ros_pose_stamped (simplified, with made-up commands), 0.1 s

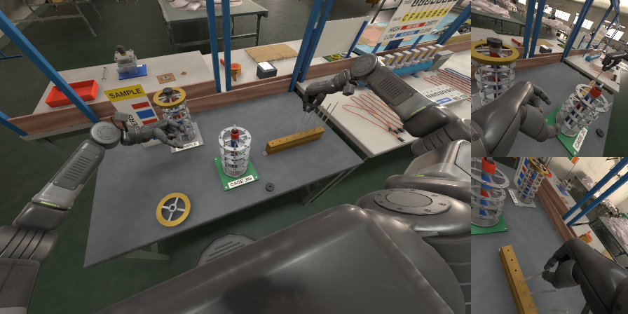R 472 -515 251, 4 2 -100, 81 58 5, 0, tips 14 38 125, 16 53 126, 7 44 66, -10 41 60, -21 41 54. L 499 14 242, -41 -71 -58, -87 50 0, 29, tips 15 -16 125, 15 -76 125, 6 -44 74, -10 -40 66, -21 -39 60. Base. Head -21 54. Camera 65 -28 684, 53 -21 -82, -36 -93 0
right_pose: {position: {x: 0.4720, y: -0.5151, z: 0.2511}, orientation: {x: 0.457, y: 0.889, z: 0.020, w: 0.013}}
right_gripper: {position: 0.0000}
right_thumb: {thumb_x: 0.0144, thumb_y: 0.0378, thumb_z: 0.1248}
right_index: {index_x: 0.0163, index_y: 0.0533, index_z: 0.1258}
right_middle: {middle_x: 0.0067, middle_y: 0.0435, middle_z: 0.0664}
right_ring: {ring_x: -0.0096, ring_y: 0.0411, ring_z: 0.0596}
right_little: {little_x: -0.0213, little_y: 0.0411, little_z: 0.0536}
left_pose: {position: {x: 0.4991, y: 0.0141, z: 0.2415}, orientation: {x: 0.446, y: -0.768, z: 0.230, w: 0.399}}
left_gripper: {position: 0.0287}
left_thumb: {thumb_x: 0.0149, thumb_y: -0.0163, thumb_z: 0.1246}
left_index: {index_x: 0.0153, index_y: -0.0764, index_z: 0.1251}
left_middle: {middle_x: 0.0061, middle_y: -0.0437, middle_z: 0.0742}
left_ring: {ring_x: -0.0096, ring_y: -0.0403, ring_z: 0.0658}
left_little: {little_x: -0.0210, little_y: -0.0389, little_z: 0.0597}
base: {forward: 0.0000, left: 0.0000, turn_left: 0.000}
head: {pan: -0.367, tilt: 0.949}

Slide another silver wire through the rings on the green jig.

right_pose: {position: {x: 0.4738, y: -0.5143, z: 0.2725}, orientation: {x: 0.458, y: 0.889, z: 0.021, w: 0.013}}
right_thumb: {thumb_x: 0.0150, thumb_y: 0.0440, thumb_z: 0.1222}
right_index: {index_x: 0.0173, index_y: 0.0466, index_z: 0.1235}
right_middle: {middle_x: 0.0067, middle_y: 0.0435, middle_z: 0.0662}
right_ring: {ring_x: -0.0098, ring_y: 0.0412, ring_z: 0.0595}
right_little: {little_x: -0.0210, little_y: 0.0411, little_z: 0.0534}
left_pose: {position: {x: 0.4990, y: 0.0140, z: 0.2416}, orientation: {x: 0.446, y: -0.768, z: 0.230, w: 0.399}}
left_thumb: {thumb_x: 0.0149, thumb_y: -0.0164, thumb_z: 0.1246}
left_index: {index_x: 0.0152, index_y: -0.0764, index_z: 0.1251}
left_middle: {middle_x: 0.0061, middle_y: -0.0437, middle_z: 0.0743}
left_ring: {ring_x: -0.0097, ring_y: -0.0404, ring_z: 0.0651}
left_little: {little_x: -0.0208, little_y: -0.0388, little_z: 0.0598}
base: {forward: -0.0001, left: 0.0002, turn_left: 0.000}
